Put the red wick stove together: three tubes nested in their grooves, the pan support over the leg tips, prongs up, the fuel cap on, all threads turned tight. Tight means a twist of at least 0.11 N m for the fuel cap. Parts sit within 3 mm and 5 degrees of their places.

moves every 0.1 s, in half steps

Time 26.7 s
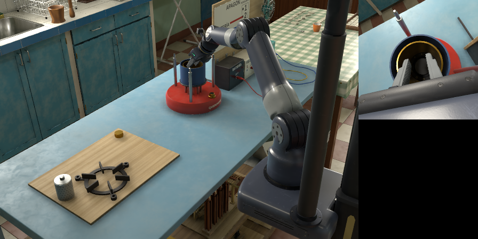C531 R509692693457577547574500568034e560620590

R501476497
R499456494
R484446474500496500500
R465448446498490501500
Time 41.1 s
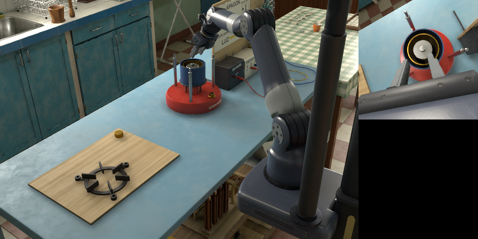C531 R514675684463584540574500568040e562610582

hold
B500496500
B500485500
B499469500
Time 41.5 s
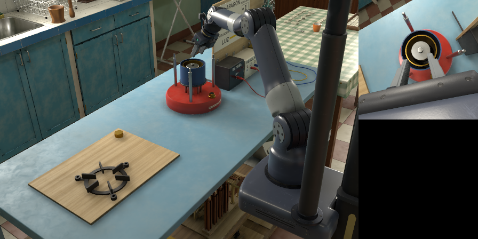C531 R516675687464584540574499568040e564610584

B499455501
B499448501
B499445500
B499449500
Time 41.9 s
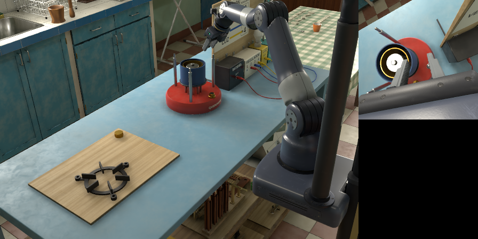C531 R530675705463584540574500568040e577610601

B499459501
B499472501
B500488500
hold
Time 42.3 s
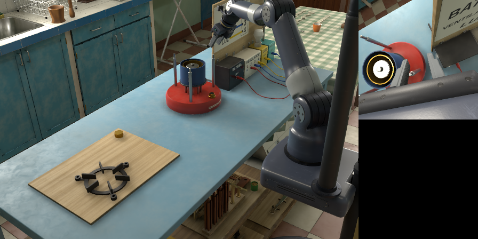C531 R536675713463584540573500568040e584610611

hold
hold
hold
R488494477500496500496
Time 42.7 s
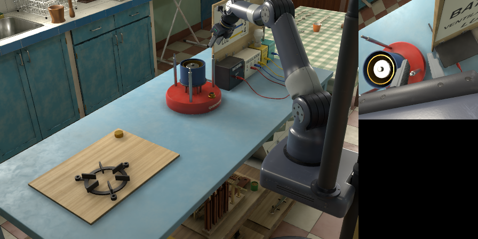C531 R536675712463584540573500568039e584610611

R471490452500490500500
R453486423499484498500
R443484406499482498500
R435480392497478499500
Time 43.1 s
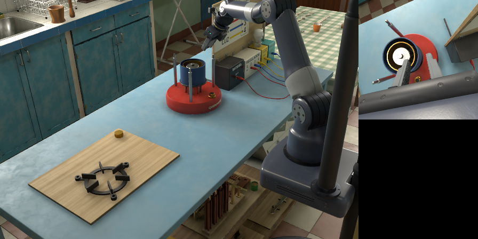C531 R525673695460585535565499576036e582603602

R432480386496476497500
R432482385498476496500
R432484386498478496500
R432484385497476499500
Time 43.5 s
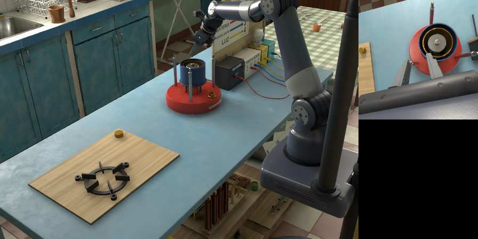C531 R510669671456586527551499586036e580595589

R432486386497476499500
R432494386496476497500
R432504385498476496500
R433516388499476498500
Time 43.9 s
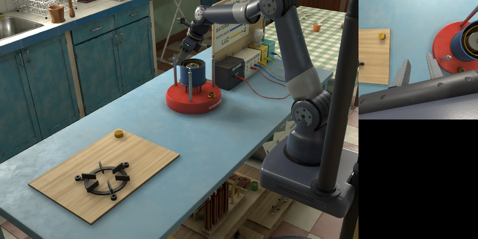C531 R495669646454587518535499594036e578592579

R433526388497478499500
R435538392496478497500
R437546395498476496500
R440550396499476498500
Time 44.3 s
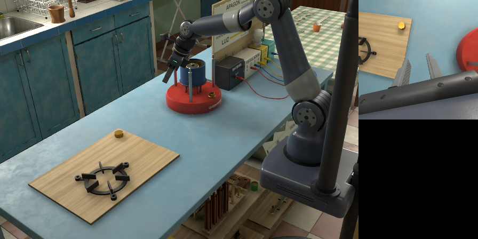C531 R480678623454588509518499598036e572592574

R439552394499476498500
R442554397499476498500
R441554398499476498500
R441554398499478498500
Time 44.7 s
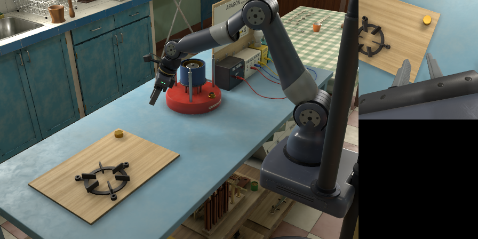C531 R467690600455589501500499600036e562596570

R440554396499478498500
R441554398499476498500
R442552400499476498500
R442554397499476498500
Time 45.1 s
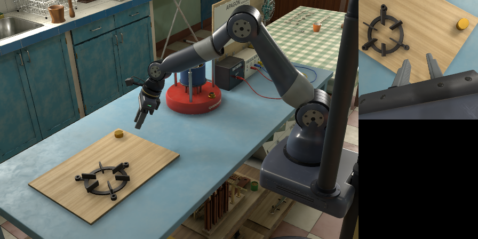C531 R454702578458590493483500599036e549603564

R443552399499478498500
R443550403501478497500
R445548407501478497500
R453544418500482500500
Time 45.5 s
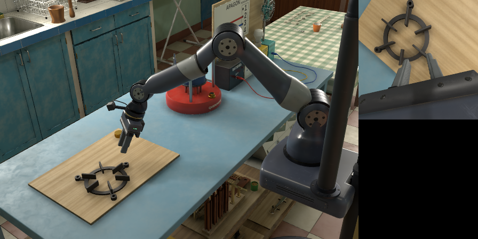C531 R441713557462591487467500594036e537614557

R463534433500486500500
R474524450500488500500
R483516466500492500500
R492506484498496501500
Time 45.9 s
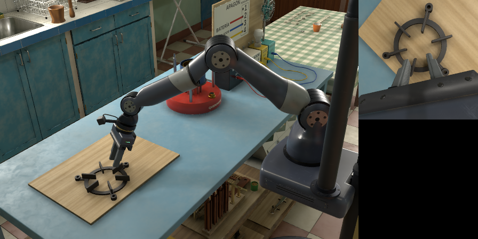C531 R435719547463592484460500592036e530622552

R498500496
hold
R503498501
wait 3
R504498503
hold
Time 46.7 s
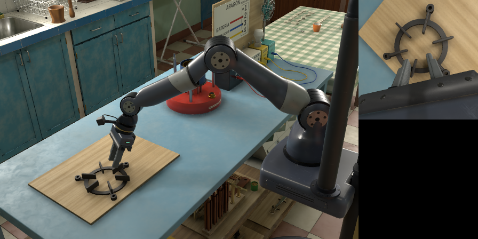C531 R435719547463591484460500592036e530623552

hold
hold
R488516499
R472536499
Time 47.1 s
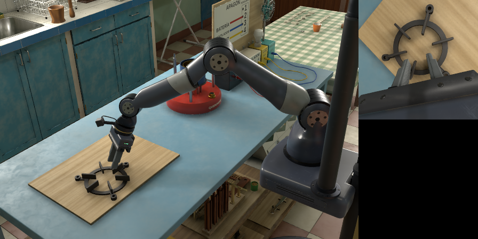C531 R433722547463591484460500592036e529624552

R469554496500502500500
R471560492
R478552491
R486536494
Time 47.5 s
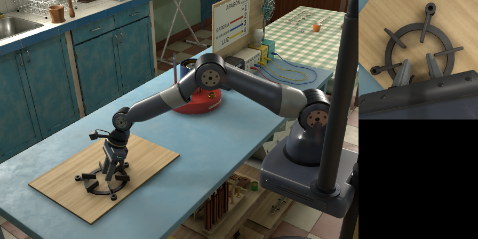C531 R427733545463592484461500592036e523637551

R494516496
hold
hold
R503498501
R503498501500500500521
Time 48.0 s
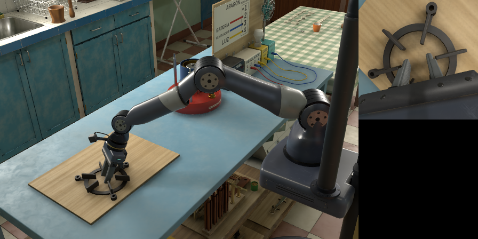C531 R426735545463591484461500592036e522639551

hold
hold
hold
hold
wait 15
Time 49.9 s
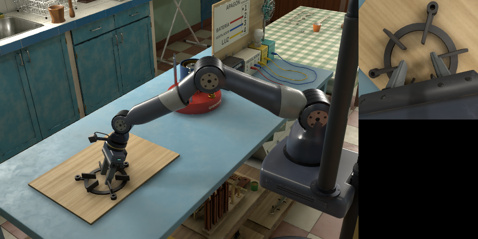C531 R427735545463591484461500592052e522639551

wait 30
R503494501
R501476502
R502452504
R510422515
R522410534501502502500
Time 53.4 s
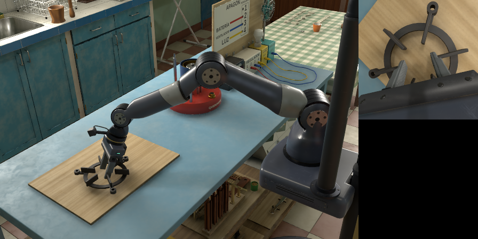C531 R427726546463591484461500592052e524633552

R537416562501506502500
R548430585500510500500
R556440595500512500500
R558442599500512500500
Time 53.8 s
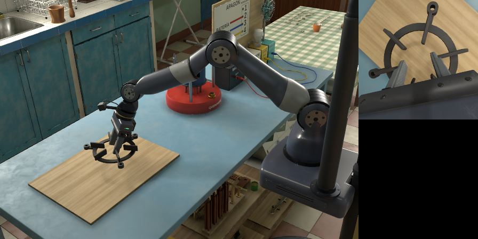C531 R436711563462591487467500594052e533619559

R558444600500510500500
R558446600500510500500
R559446602500512500500
R558446600500512500500
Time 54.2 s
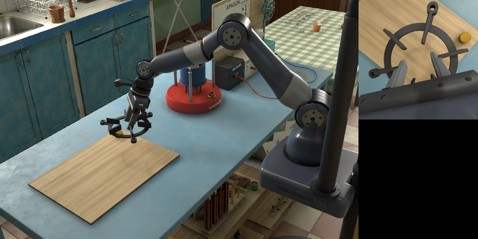C531 R449700585461591490475500597052e544609568

R558446599500510500500
R558446599500510500500
R558446600500510500500
R559446602500512500500
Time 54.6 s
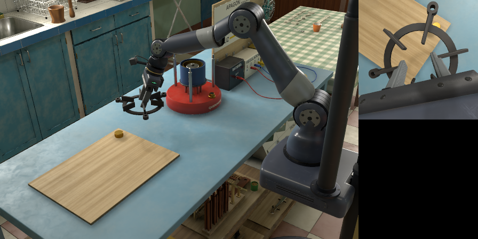C531 R461689606460591493482500598052e554603575

R559446602500512500500
R556448600500510500500
R558454600500510500500
R560458604500512500500
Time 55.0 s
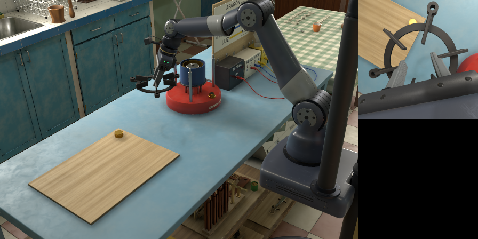C531 R473679628460591496490500600052e561601582

R561466606500512500500
R562476607501512502500
R562488607503510501500
R565496608502510499500
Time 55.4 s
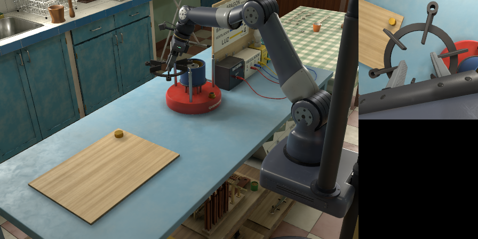C531 R486674651459591499499500600052e566603591

R565504608500512500500
R564510607500512500500
R559512602500510500500
R557512597501510502500
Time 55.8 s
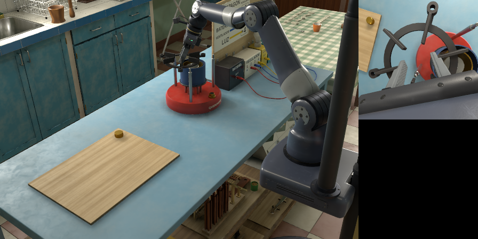C531 R499676675460592502507500600052e569611604

R549510583501510502500
R542506568502508499500
R531504552502506499500
R522502534
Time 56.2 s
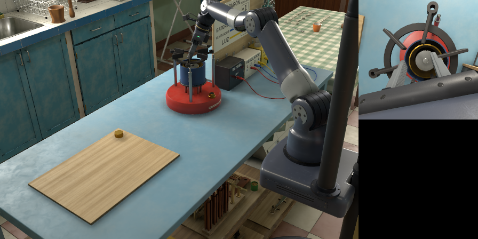C531 R508679691460592505512500599052e571619613

R513498516
hold
hold
hold
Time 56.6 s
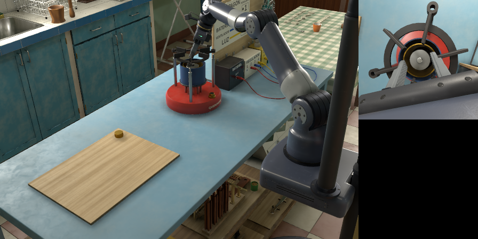C531 R509679693460591505513500599052e572621615

R500510496498500501500
R502522495
R503526496
R501518497
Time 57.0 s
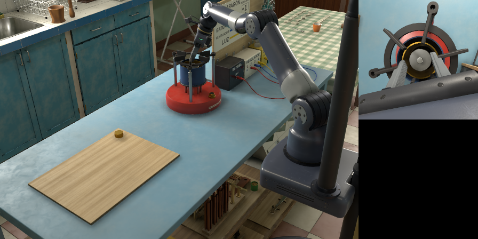C531 R509684692460591505513501599052e571621615

R499520498
R501512497
R501506497500500500500
hold
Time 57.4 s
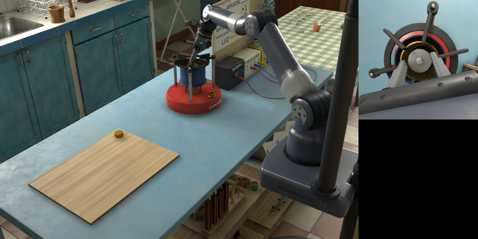C531 R509686692460591505513501599052e571622615

hold
R502500499500500500490
hold
hold
hold
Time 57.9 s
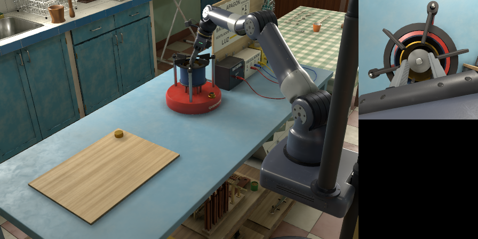C531 R509686693460592505513501599042e571622615

R501496497
hold
R501484497
R502466499
R497444495
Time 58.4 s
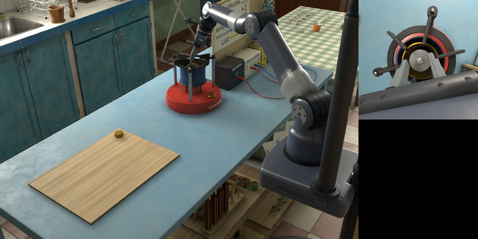C531 R509682692460591505513501599042e571621615

R490426485500498500500
R476438467499480494500
R462470448500454487500
R454506436502438481500
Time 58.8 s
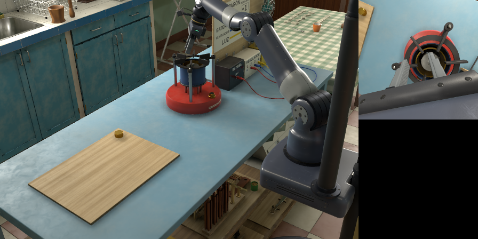C531 R503672684466594497490500600042e567623614

R453520434503432480500
R455524435506432481500
R454526436508430480500
R455524440511432483500
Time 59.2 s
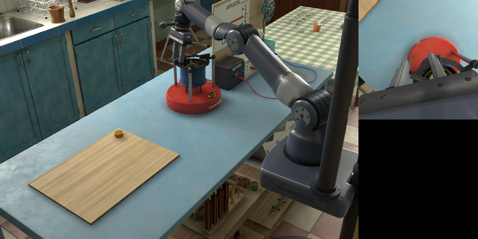C531 R492678671485598489442500582042e555634613

R455528440512432485500
R456524441515432486500
R453526443516432487500
R453524443518432491500
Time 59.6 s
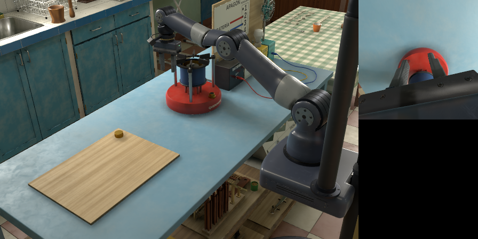C531 R482684659499600497410501543042e545636605

R453524443520432494500
R452522446521432496500
R448524448521432498500
R446524447521432501500
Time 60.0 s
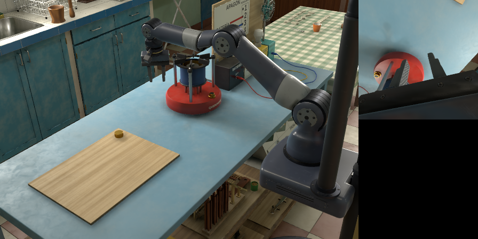C531 R471689647500599513400501493042e541628593

R447522444521432505500
R447522444520432508500
R444522443518432509500
R442522444517432511500
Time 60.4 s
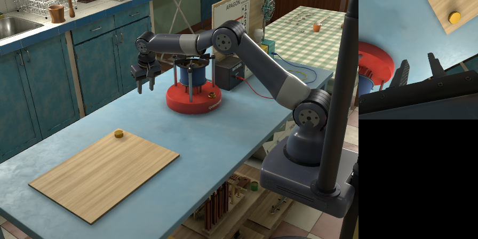C531 R458694635485596523416500445042e540621584

R441522443516432514500
R442526440514430518500
R443532442512430519500
R449542450508440516500
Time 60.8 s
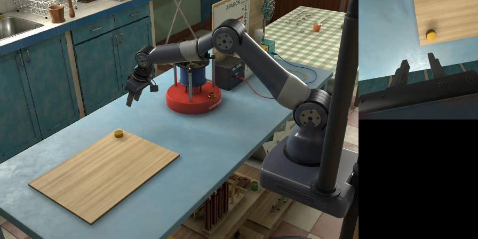C531 R445701622463591520454500411042e540618578

R456556458505454513500
R465568466503470510500
R477570481
R486562491
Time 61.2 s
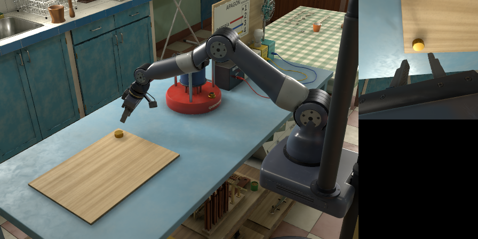C531 R438716616455588514471500404042e535625578

R493546499
R498528501
hold
hold
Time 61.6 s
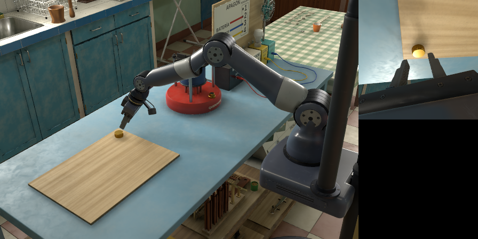C531 R437721616455588514471500404042e532630579

hold
R491514505500500500514
R480532508
R471546510
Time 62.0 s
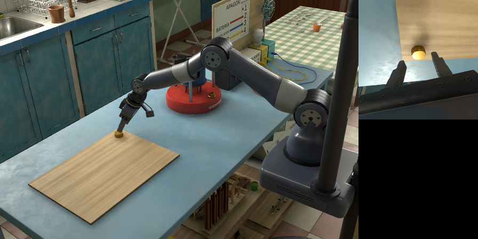C531 R434726618455588514471500404056e530634580

R471548510
R479542507
R487530505
R492514502
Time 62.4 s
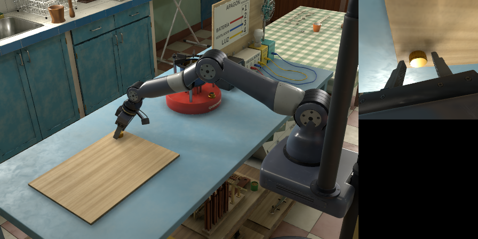C531 R429734619456588514471500404056e526645581

R498504501
hold
hold
R503498501500500500460
R503498501500500500460
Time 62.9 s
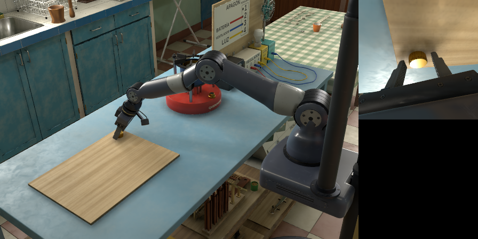C531 R429735619455588514471500404051e526646581

R503498501500500500460
R502498499500500500460
hold
hold
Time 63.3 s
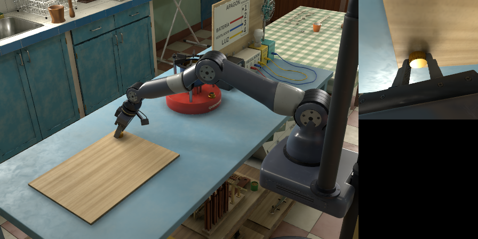C531 R429735619456588514471500404035e526646581

R504494500
R504474500
R503448501
R506420504
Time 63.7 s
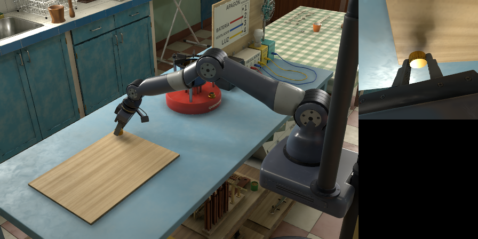C531 R429730619455588514471500404035e527643581

R514404506
R531400511
R545404517498498501500
R565416525498494501500
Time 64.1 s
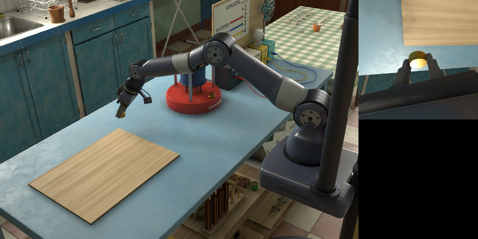C531 R435709621455588514471500404035e534628581

R580430533500492500500
R596450538500488500500
R606470540499486498500
R610488543499486498500
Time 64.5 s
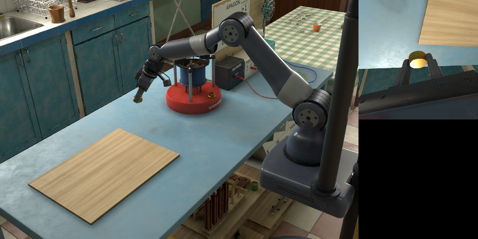C531 R454698629454588510479500402035e548612583

R612500543500486500500
R612504543500486500500
R615504544500486500500
R614504542500486500500
